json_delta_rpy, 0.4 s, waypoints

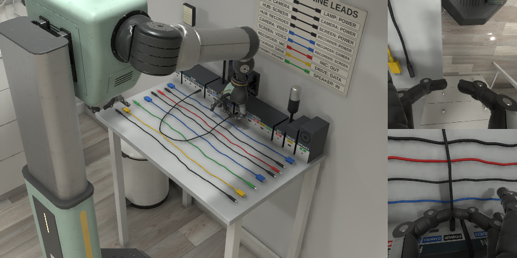R 593 -65 32, -8 10 -99, 4 99 9, 0, tips 0 -10 130, 23 78 145, 0 7 132, -23 78 145. L 246 269 62, -9 17 -98, -99 10 11, 15, tips 0 17 129, 23 -101 130, 0 -15 131, -23 -101 131. Base. Camera -633 -1021 1156, 58 54 -61, 70 -72 2

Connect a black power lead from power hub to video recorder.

{"right": {"position": {"x": 7.5, "y": -2.0, "z": 1.5}, "rotation": {"roll": 0.0, "pitch": -0.8, "yaw": -0.2}, "thumb": {"thumb_x": 0.0, "thumb_y": 12.8, "thumb_z": -9.4}, "index": {"index_x": 0.0, "index_y": 0.1, "index_z": -0.1}, "middle": {"middle_x": 0.0, "middle_y": -20.0, "middle_z": -15.2}, "ring": {"ring_x": 0.0, "ring_y": 0.1, "ring_z": -0.1}}, "left": {"position": {"x": 0.7, "y": -0.5, "z": -0.1}, "thumb": {"thumb_x": 0.0, "thumb_y": -0.5, "thumb_z": 0.1}, "index": {"index_x": 0.0, "index_y": -1.4, "index_z": -1.2}, "middle": {"middle_x": 0.0, "middle_y": 0.2, "middle_z": -0.5}, "ring": {"ring_x": 0.0, "ring_y": -2.4, "ring_z": -2.3}}, "base": {"forward": 0.2, "left": 0.0, "turn_left": 0.0}}
